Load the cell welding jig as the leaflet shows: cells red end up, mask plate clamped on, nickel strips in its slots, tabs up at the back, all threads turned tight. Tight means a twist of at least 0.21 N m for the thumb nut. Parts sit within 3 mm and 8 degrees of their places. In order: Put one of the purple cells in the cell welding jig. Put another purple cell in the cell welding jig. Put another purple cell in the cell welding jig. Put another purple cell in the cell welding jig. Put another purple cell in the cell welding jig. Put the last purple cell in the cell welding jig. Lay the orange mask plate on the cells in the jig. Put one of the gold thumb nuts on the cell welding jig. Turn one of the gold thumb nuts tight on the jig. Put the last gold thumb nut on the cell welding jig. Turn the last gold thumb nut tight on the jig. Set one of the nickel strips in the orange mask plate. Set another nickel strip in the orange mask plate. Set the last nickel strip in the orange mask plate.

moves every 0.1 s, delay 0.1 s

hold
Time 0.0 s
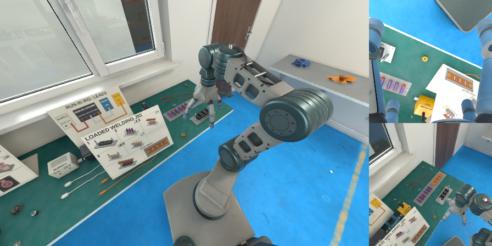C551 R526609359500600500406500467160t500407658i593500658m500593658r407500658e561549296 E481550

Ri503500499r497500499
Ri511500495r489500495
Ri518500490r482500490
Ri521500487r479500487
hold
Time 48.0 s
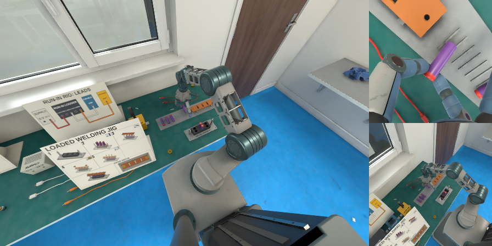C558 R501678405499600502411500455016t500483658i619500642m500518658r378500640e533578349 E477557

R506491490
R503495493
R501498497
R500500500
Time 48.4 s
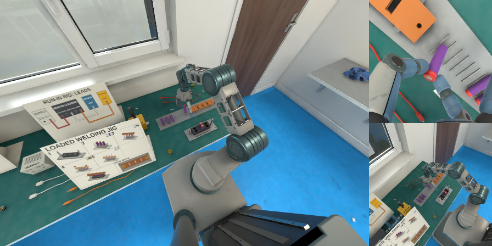C557 R502676402500600500411500455016t500483658i619500642m500518658r378500640e534576347 E477557

hold
Rt500503498m500497498
Rt500506497i499500501m500492496r502500502
R500498499t500508496i497500503m500488494r506500505
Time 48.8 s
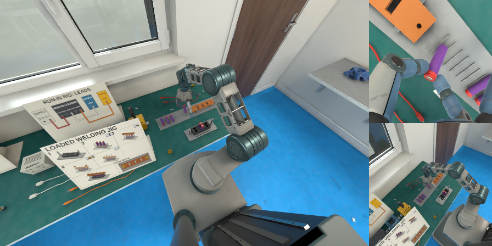C557 R502676402500600500411500455014t500484657i619500642m500518657r379500641e534576347 E477557

R502487497i494500504r508500506e504496494
R506476493i493500505r507500506e508490489
R517472485i493500505r507500505
R529475477501500501500i494500504r507500505
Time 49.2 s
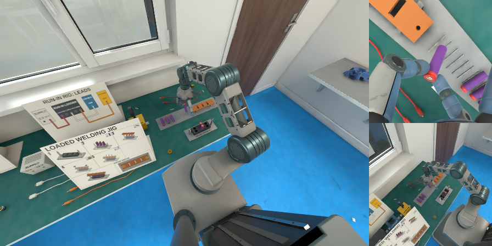C558 R506668398500600501411500455013t500485657i612500647m500517657r387500648e538572342 E477557

R539482472502500501500i493500504
R544488469502500501500i493500504r505500503
R545494465503500502500
R543497462504500502500i496500503
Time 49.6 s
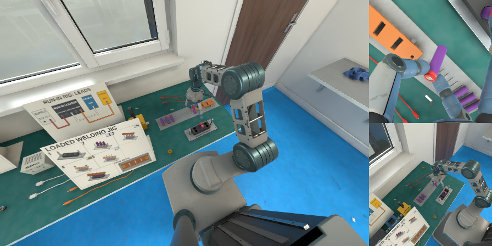C558 R523663385497600505411500455013t500485657i605500652m500517657r394500652e551561325 E477557

R539500458507500503500i496500503r503500502e525482447
R534504456509500505500i495500503r504500502e522485445
R527505461508500505500i495500503r503500501
R519504471506500504500
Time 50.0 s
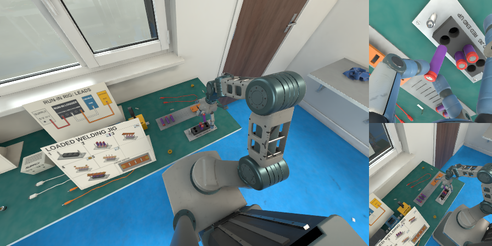C557 R538664369491598517411500455013t500485657i600500655m500517657r398500654e560555304 E477557

R509503485503500502500r503500501
R503501495r505500502
hold
hold
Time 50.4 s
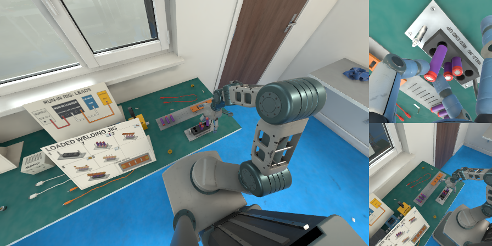C558 R540665364490597520411500455013t500485657i598500656m500517657r402500655e561553299 E477557

R499503502498500499500t500506497m500490495
R498507503497500498500t500504498m500492496
R498508503497500498500i501500499m500493497r499500500
R499506501t500503499i502500498m500494497r497500499
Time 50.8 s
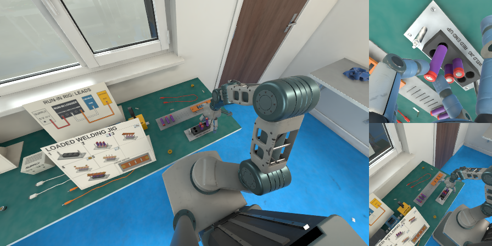C558 R540667365492598517411500455014t500485657i598500656m500517657r402500655e560555303 E477557

R499503501t500503499i504500497m500495498r495500498
R499502502i506500497r494500497
R499501502501500500500t500503499i506500497m500496498r494500497
R500502500502500501500i506500497r495500497
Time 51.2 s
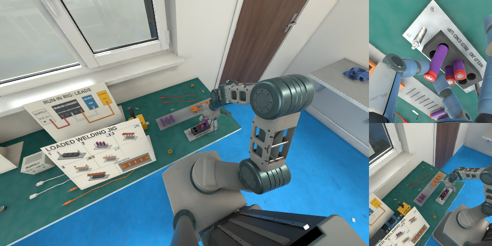C558 R539668366492598517411500455014t500484657i604500653m500517657r396500653e560555304 E477557

R501502498503500502500i505500497r495500497
R502502496505500503500i504500498
R503501495508500504500t500502499i503500498r497500498
R503501493511500505500
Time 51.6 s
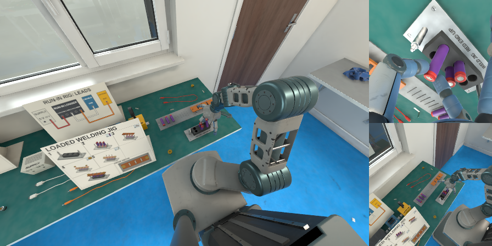C558 R540669365488596524411500455014t500484657i609500650m500518657r392500650e561554300 E477557

R504502492512500506500i502500499r498500499
R504502493510500505500
R503502496506500503500m500497499r499500499
hold
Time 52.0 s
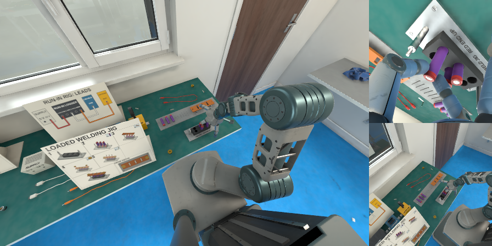C557 R541669363482591537411500455014t500484657i611500649m500517657r390500649e563553295 E477557

hold
R500500500
Ri501500499r499500500
R500501500501500501500i502500499m500497499r498500499
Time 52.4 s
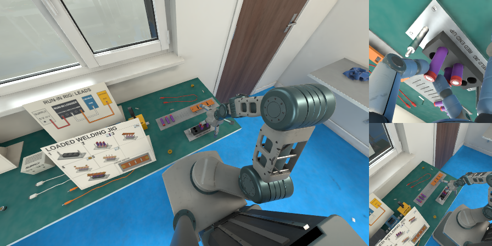C557 R541669362481591538411500455015t500484657i611500649m500518657r389500648e563553295 E477557

R501502499502500501500t500501499i503500498m500498499r497500498
R501502498502500501500i503500498r497500498
R501503498502500501500i504500497r497500498
R501502499503500502500t500501500r497500498
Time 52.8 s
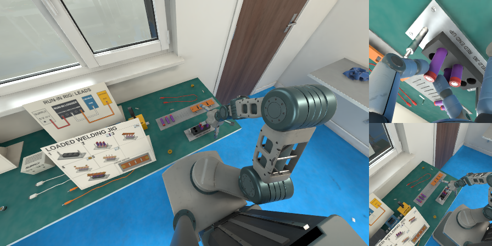C557 R541670362480589540411500455015t500484657i614500646m500518657r386500646e563553294 E477557

R501502498503500502500i503500497m500499499r497500498
R501502498503500501500i503500497
R501502498502500501500i502500498m500499500r498500498
R500505499r497500497
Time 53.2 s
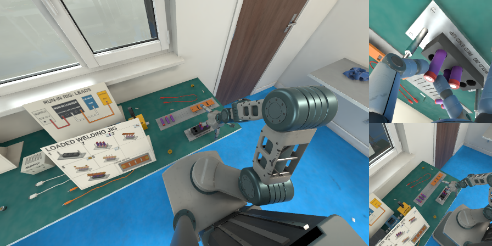C557 R542671361478587544411500455016t500484657i618500643m500519657r382500644e564554294 E477557

R500509500501500501500r498500498
R500507500t500501500m500499500r501500500
Rt500499500i499500500m500501499r502500502
R500500500t500498500m500502499r503500503
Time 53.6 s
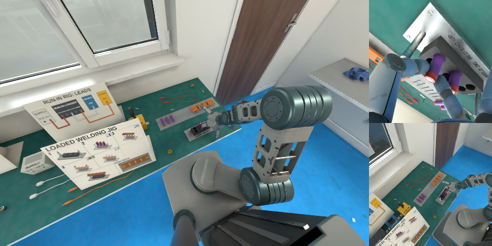C557 R542673361477587545411500455016t500483657i618500643m500519658r382500643e564555296 E477557

Rr501500501
hold
R500498500
R499489500
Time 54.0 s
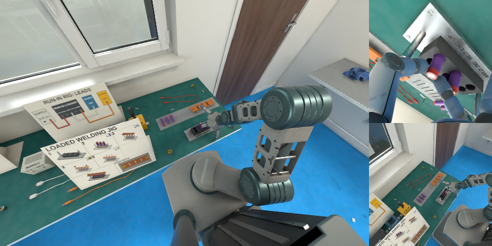C557 R542673361477587545411500455019t500482657i617500643m500520657r383500644e564555296 E477557

R497480501499500499500t500498500r499500499
R485482506494500497500i502500499m500499501r496500497
R472489512489499494500m500500501r495500496
R461495518485499492500i503500498r495500496
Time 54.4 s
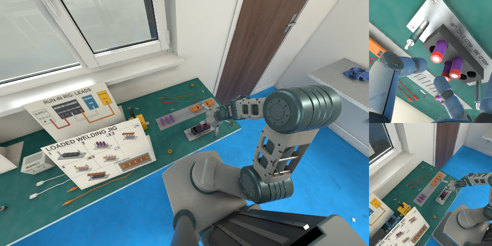C557 R536666363481591537411500455021t500480657i619500642m500520657r380500642e561552294 E477557

R455497519484499492500i504500497r496500497
R451499521485499492500i504500497
R448500522487499493500i504500497r498500498
R447500522488499493500
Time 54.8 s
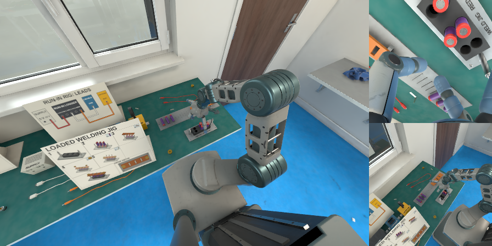C558 R516666371491598516411500454021t500480657i623500639m500521657r377500639e551557312 E477557

R447501521489499494500
R447504520491499495500e463524540
R448509520493499496500
R451516519496500497500
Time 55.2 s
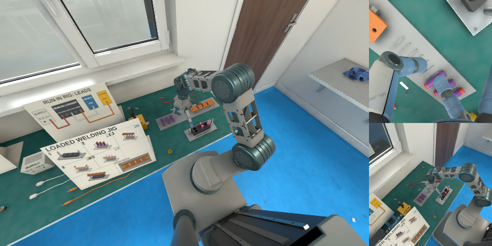C557 R494667380499600502412500453022t500480657i624500638m500521657r376500638e535566331 E477557

R455522518498500499500
R464521514
R475516510
R487509505
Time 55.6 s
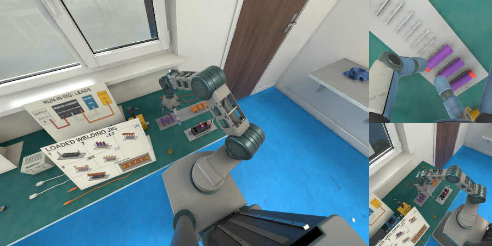C558 R478676386501600499412500453021t500480657i624500638m500521657r376500638e522576341 E477557

R496503502
hold
hold
R501508501502501501500
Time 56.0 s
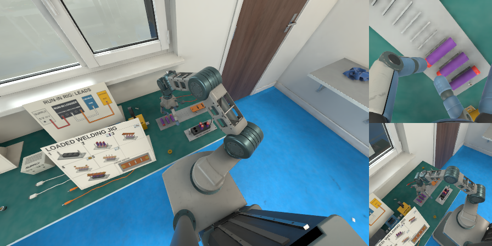C557 R477676387500600500412500453022t500480657i624500638m500521657r376500638e521576342 E477557

R501515501504502502500
R501517500
R501515500502501501500
R501514500
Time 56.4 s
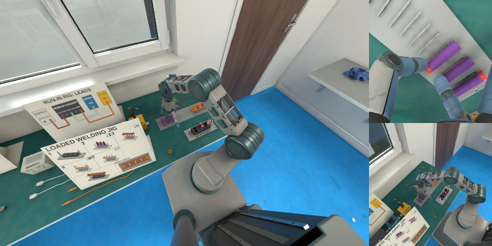C557 R477683387498600504411500455021t500480657i624500638m500521657r376500638e521578342 E477557

R501512500501500501500
R500507500
hold
hold
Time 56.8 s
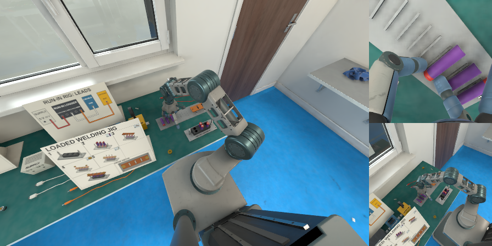C557 R477686387498600505411500455021t500480657i624500638m500520657r376500638e520580342 E477557

Rt500505500m500495500
hold
Rt500505500m500495500
Rt500501499m500498499
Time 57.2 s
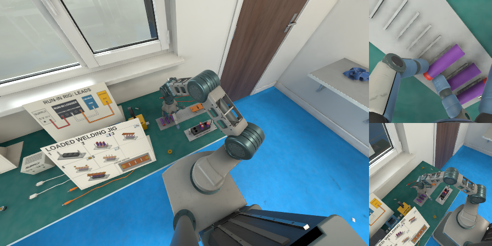C557 R477686387497600505411500455015t500483658i624500638m500517658r376500638e520580342 E477557

R500500501i498500501r501500501
R496500509i498500502r502500502e499507503
R491500517i497500503
R489500521i496500503r502500502
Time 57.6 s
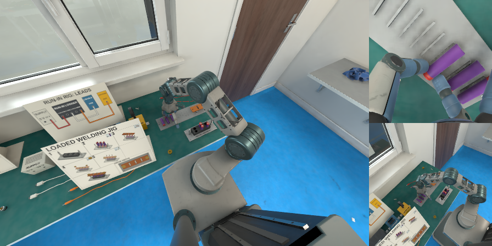C557 R476687391498600504411500455015t500483657i623500640m500517658r377500639e519583344 E477557

R489501519t500501500i498500502r501500501
R493500512i501500499m500499500r499500500
Rt500499500i503500498m500501500
Rt500497500m500503500
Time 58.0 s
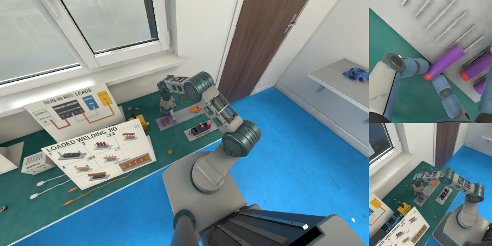C557 R473687396498600504411500455016t500483657i622500640m500518658r378500640e517585348 E477557

hold
hold
Ri501500499r499500499
R500502500
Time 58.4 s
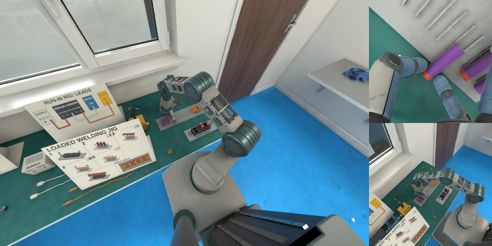C557 R473687396498600505411500455021t500480657i623500640m500520658r377500639e517585348 E477557

R500504500t500505500i502500498m500495500r499500499
Ri501500499r499500499
Rt500505500m500495500
Rt500501499m500498499
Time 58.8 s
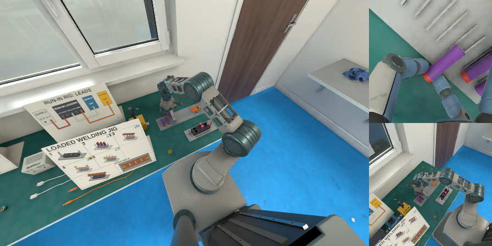C557 R473688396497600505411500455015t500483658i624500638m500518658r376500638e517586348 E477557

R500500500i498500502m500498498r501500501
R501495499i497500503
R502488497499500499500r502500502
R503484495498500499500
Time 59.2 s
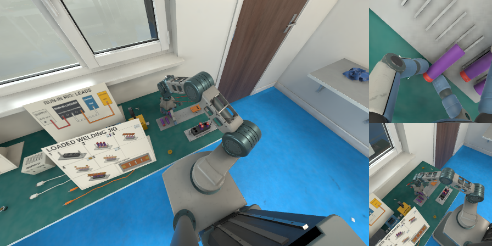C557 R473686395498600504411500455016t500483657i621500641m500517657r377500639e517584347 E477557

R503484493498500499500
R504485492498500499500
R505487490498500499500
R505489490498500499500
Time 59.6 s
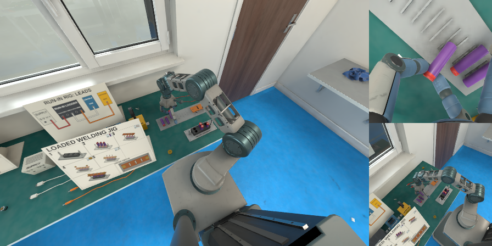C557 R475680392499600501411500455016t500483657i621500641m500517657r378500640e519580345 E477557

R506491490
R503495493499500499500
hold
hold
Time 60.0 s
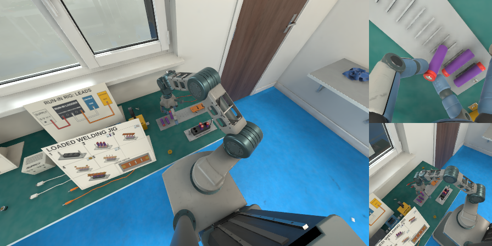C557 R476677389500600500411500455015t500483657i621500641m500517657r378500640e520578343 E477557

hold
Rt500503499m500496499
R501498500t500506497i499500501m500492496r502500502
R503487497t500508496i495500504m500488494r506500505
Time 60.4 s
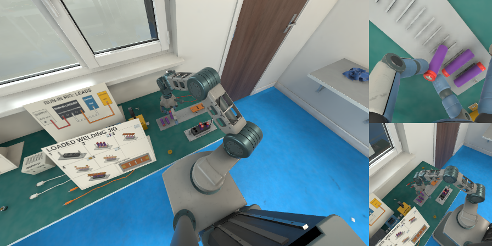C558 R476677389500600500411500455014t500484657i621500641m500517657r379500641e521578343 E477557

R507476494i493500506m500488494r508500506
R521472493i493500505r507500506
R536477492501501501500i493500505r507500505
R548484492i494500504r507500505
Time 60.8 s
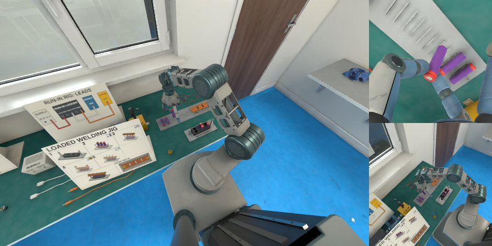C558 R485667386499600501411500455013t500484657i613500648m500516657r387500647e529570337 E477557

R554491491501500500500i493500505r506500504
R556495493501500500500i493500504r506500503e534487478
R557495493501500501500e534489478
R557495491501500501500i498500501r504500502e533487477
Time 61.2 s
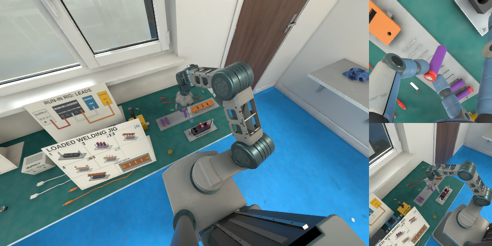C557 R508664383498600503411500455013t500484657i605500653m500516657r394500652e543563328 E477557

R555496489502500501500i496500502r507500504e531486475
R553500482506500503500e531486464
R548504474510500504500
R537506472510500504500i497500501
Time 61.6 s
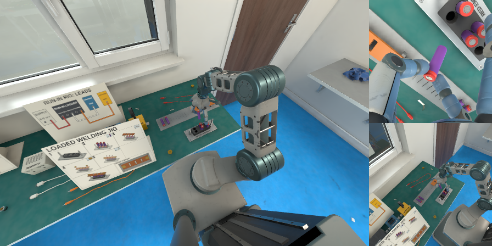C557 R531664375494599512411500455013t500484657i601500654m500516657r401500655e556557313 E477557

R525505477508500504500
R514503487i497500501
R505501495501500501500
R500501500500500500500
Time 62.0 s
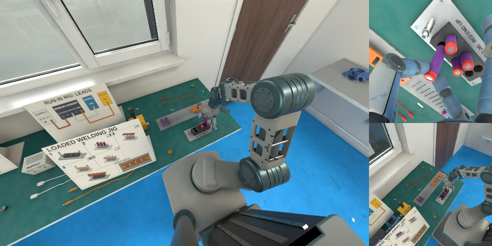C557 R538666369490597520411500455013t500484657i598500655m500516657r401500656e560554304 E477557

R500500501
R500500500
R499503502499500499500t500505498m500491496
R499506502498500499500t500504499m500493497
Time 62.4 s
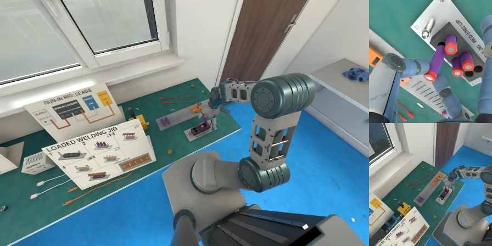C557 R538666369490598519411500455013t500484657i598500655m500516657r401500656e560555305 E477557

R499506502t500503499i502500499r498500499
R500505501i504500498m500494498r496500498
R499503501i506500497m500495498r495500497
R499502501i507500497r494500496
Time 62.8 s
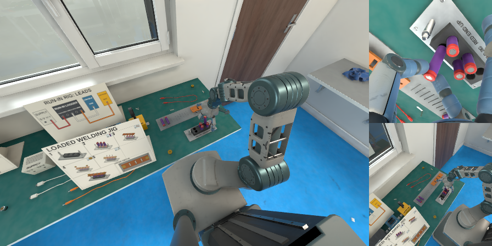C557 R537668370491598518411500455014t500484657i601500654m500517657r398500654e559556307 E477557

R499502501501500500500t500503499i506500497r495500497
R500502499i505500497r495500497
R501502497503500502500r496500498
R502502497505500503500i503500498m500495498r497500498
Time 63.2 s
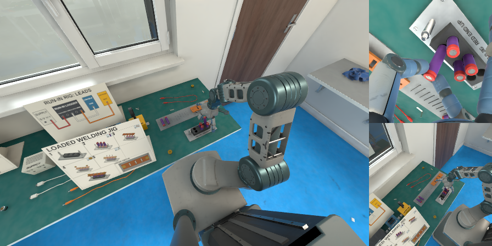C558 R537669370490597520411500455014t500483658i608500650m500517657r392500651e560556307 E477557

R503501495508500504500
R503501493511500505500i502500499r498500499
R504501492512500506500i502500499r498500499
R504502493510500506500t500502499
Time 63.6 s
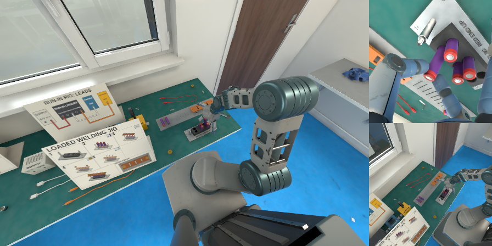C557 R539670368483592534411500455014t500484657i610500649m500517657r390500649e562554301 E477557

R502502496506500504500
hold
hold
R501501499501500500500m500496498r499500499
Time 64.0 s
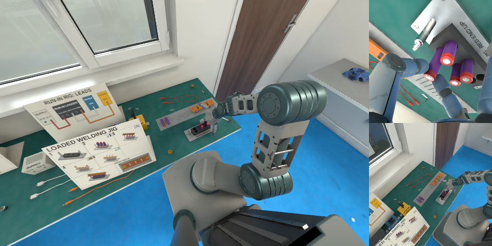C557 R539670367480590539411500455014t500483658i611500649m500517657r389500649e562554299 E477557

R502501498502500501500i501500499m500497499r498500499
R501502498503500501500t500502499i502500498r497500498
R501502498503500501500i503500497m500498499r497500498
R501502498502500501500i504500497r496500497
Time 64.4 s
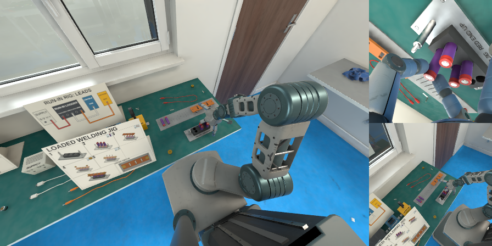C558 R539671366479588542411500455015t500483657i613500647m500517658r386500647e563554298 E477557

R502503498502500502500t500501499i504500498
R501506499i503500498r497500497e500505500
R500509499501500500500i501500499m500498499
R500506499t500501500m500499500r501500500
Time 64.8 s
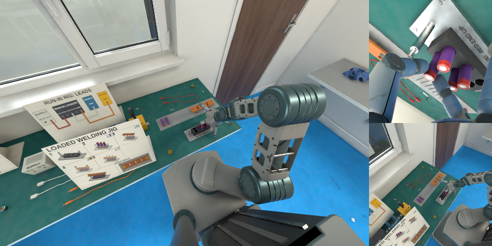C557 R539673366478587544411500455015t500483657i617500645m500517658r383500644e563556299 E477557

Rt500499500i498500501m500501500r501500502
Rt500496501m500503500r503500503
Rr501500501
hold
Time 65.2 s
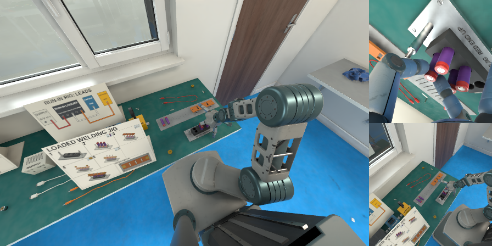C557 R540674365478587545411501455017t500484656i615500645m500520658r385500646e562556299 E477557

R502500500500501501500t500496501m500501500
R502490500t500495501
R501481501498500500500t500494501
R496482501493500497500t500497501i501500499r498500499
